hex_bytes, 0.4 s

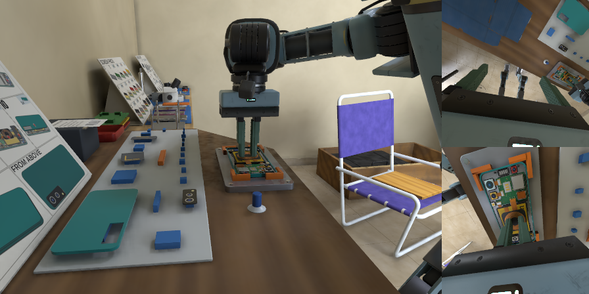R 53 195 606, 0 100 0, -99 -1 -10, 14. L 93 -58 236, 0 100 0, -35 0 94, 110. Base. Camera 226, 0 30 96, 100 1 0

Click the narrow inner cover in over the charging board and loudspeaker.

7F98037AB8007FF80EE06800800800800800800000800800800
